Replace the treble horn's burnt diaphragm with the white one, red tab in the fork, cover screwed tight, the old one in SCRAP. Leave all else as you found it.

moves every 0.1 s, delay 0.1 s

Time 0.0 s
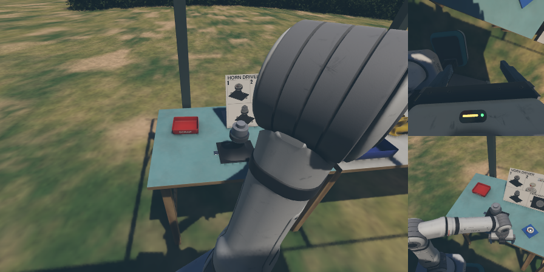C540 R588602349500600501588500547110e526517285

hold
R496500506500503500500
R489500514500508499500
R482500523499521499500
R478500528500537500500
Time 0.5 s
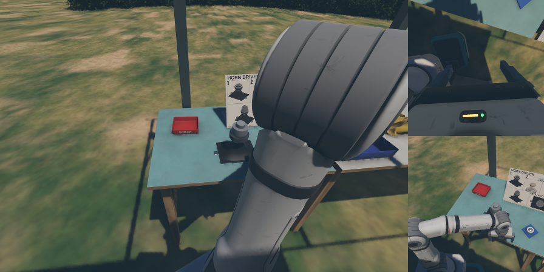C540 R585602353500600500592500539110e525517285

R477500531500548500500
R476500531501551500500
R476501530501552500500
R477502529501552500500
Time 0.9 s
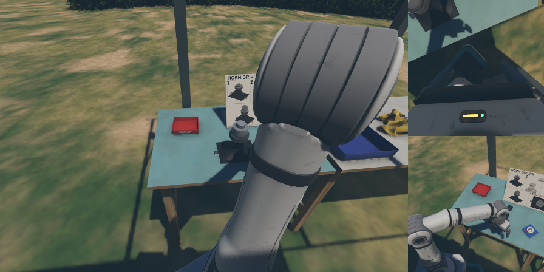C540 R575602366500600500596500472110e526517290

R478502529501553500500
R477503530501553500500
R477503530501552500500
R477504529501552500500
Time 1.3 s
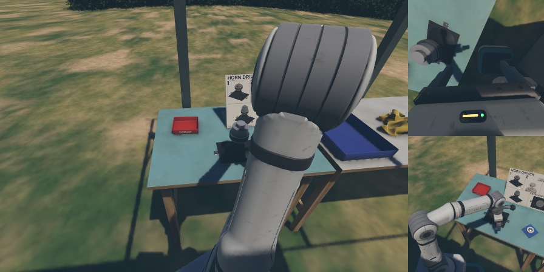C540 R565603378501600500550499413110e527518296

R477504529501552500500
R477505529501552500500
R478506529501552500500
R478506529501553500500
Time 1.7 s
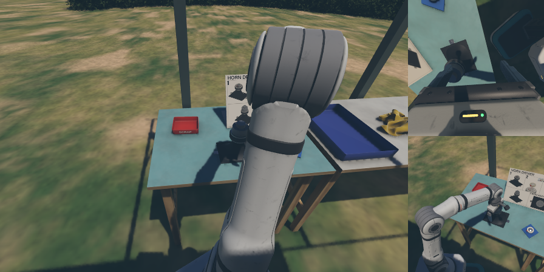C540 R556605391501600499477500403110e527521304

R477507529501553500500
R477508530501552500500
R478509530501550500500
R478510530501547500500
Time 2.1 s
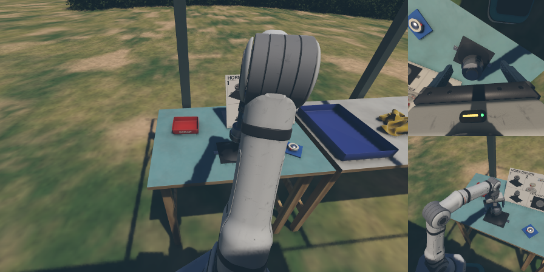C540 R546608403500600499416500445110e526524314

R480510525501535500500
R484508519501519500500
R490504511501507500500
R496501505
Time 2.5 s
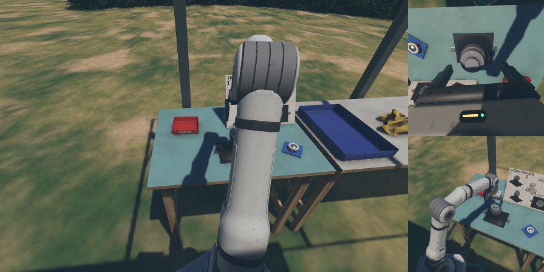C540 R539612413500600500401500485110e525528323

hold
R501500500
R500500500500500500478
R504505503
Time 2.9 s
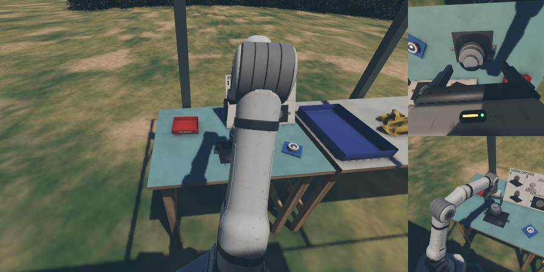C540 R538612413500600500401500485110e524529324

R511513507
R513526508
R508539505
R502540501
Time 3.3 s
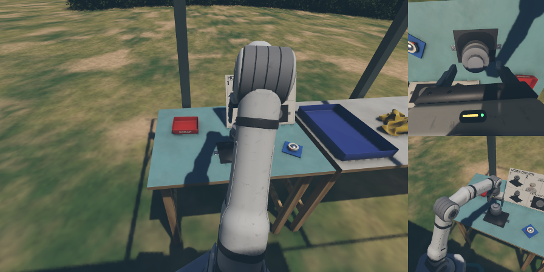C540 R542620416500600500401500485088e526531328

R501531500
R500517499
R500506500
R500501500
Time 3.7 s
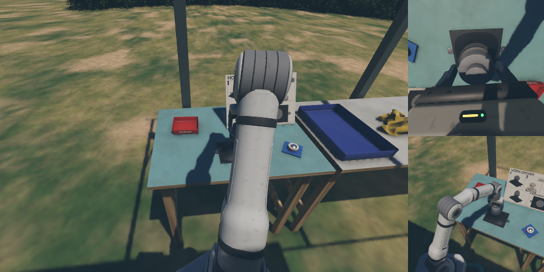C540 R542631416500600500401500486088e527534332

R500500500500500500460
R500500500500500500460
R500499500500500500460
R500499500500500500460
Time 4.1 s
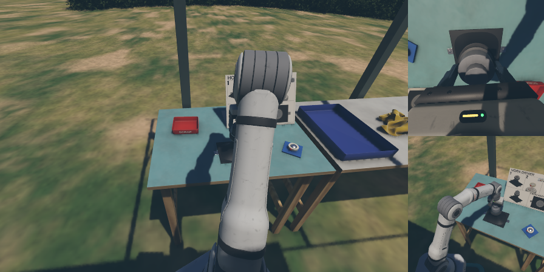C540 R542631416500600500401500486082e527534332

R501499500500500500460
R501499500500500500490
R501499500500500500490
R501499500500500500490
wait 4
R501499500500477500500
R501499500500454500500
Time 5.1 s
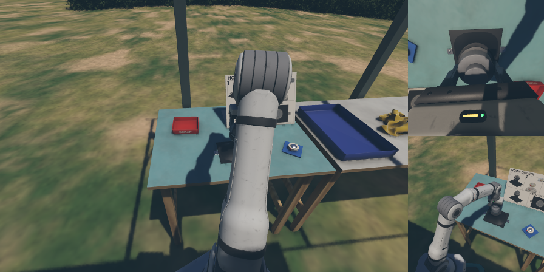C540 R542631416500600500401500485073e527534332

R501499500500444500500
R501499500500443500500
R501499500499442500500
R502499500499442500500
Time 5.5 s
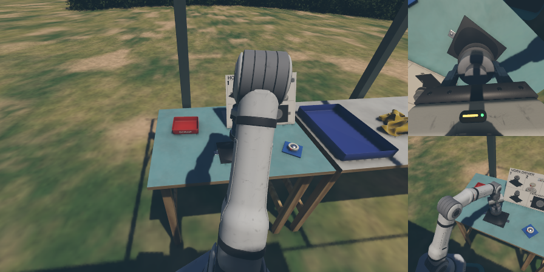C540 R542631416500600500435500424073e527534332

R502499500499443500500
R502499500499443500500
R502499500499443500500
R502499500498443500500
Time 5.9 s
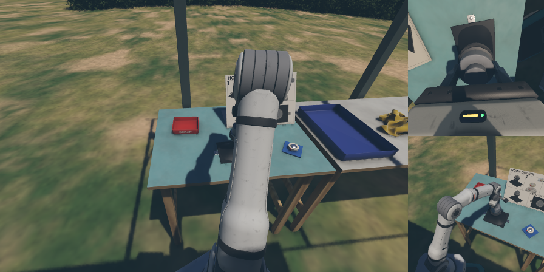C540 R542631416500600501513501401073e527534332

R502499501498442499500
R502499501498442499500
R502499501498443499500
R502499501498443499500
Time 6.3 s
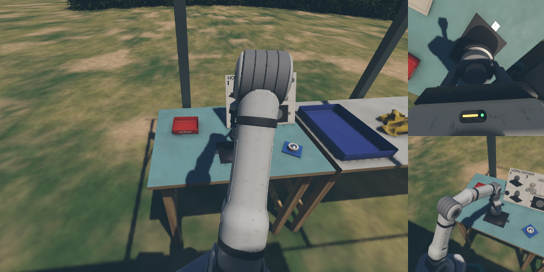C540 R542631416499600501582501442073e527533332

R502499501499443499500
R501499501499442499500
R501499501499442498500
R501499501500443499500
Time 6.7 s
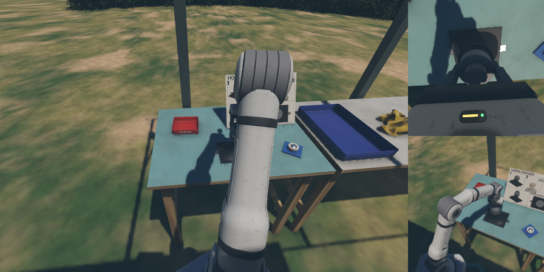C540 R542631416499600500598501521073e527534332

R501499501500443499500
R501499501500443499500
R501499501500443499500
R501499501500443499500
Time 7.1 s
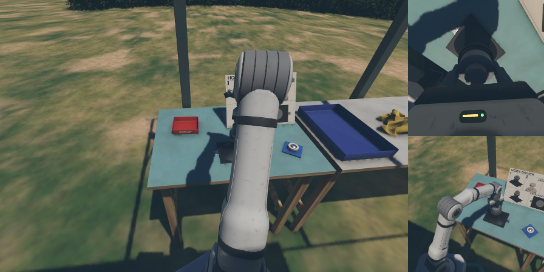C540 R542631416499600500551501586073e527534332

R501499501500442499500
R501499501500443499500
R501499500500443499500
R501499500500443500500
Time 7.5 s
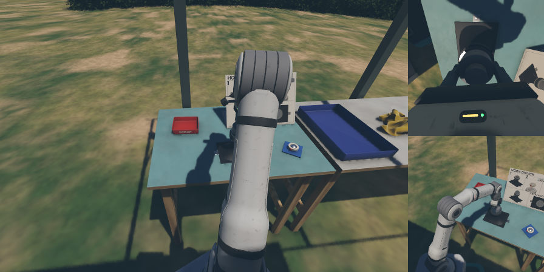C540 R542631416499600500480500598073e527534332

R501499500500443500500
R501499500500447500500
R501499500500466500500
hold
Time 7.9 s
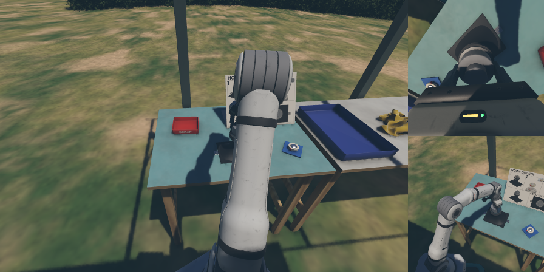C540 R542631416500600500415500552073e527534332

R501499500500498500500
hold
hold
R501499500500501500510
R501499500500501500509
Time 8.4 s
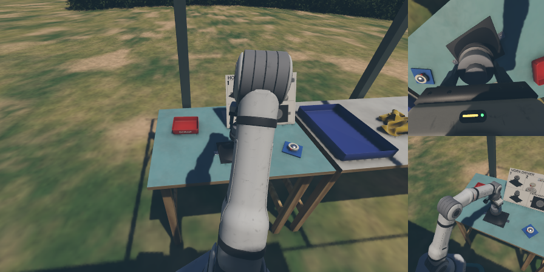C540 R542631416500600500406500534073e527534332

hold
hold
R500500500500504500500
R500500500500523500500
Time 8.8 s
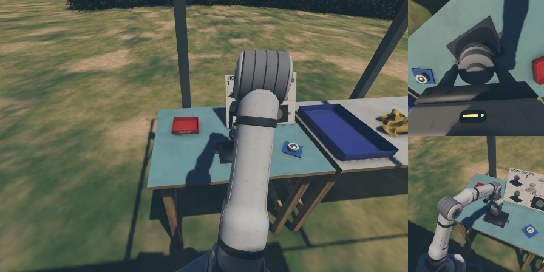C540 R542631416500600500406500534082e527534332

R500500500500544500500
R500500499500555500500
R500500499500557499500
R500500500500557499500
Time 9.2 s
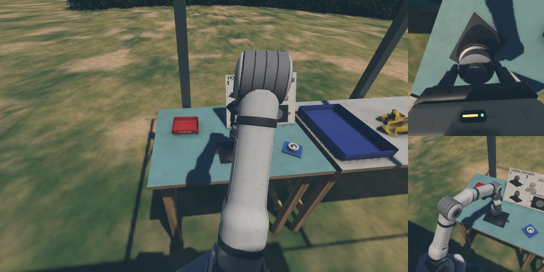C540 R542631416500600500436500577082e527534332

R499500500501557500500
R500500500501557500500
R500500500500557500500
R500500500500557500500
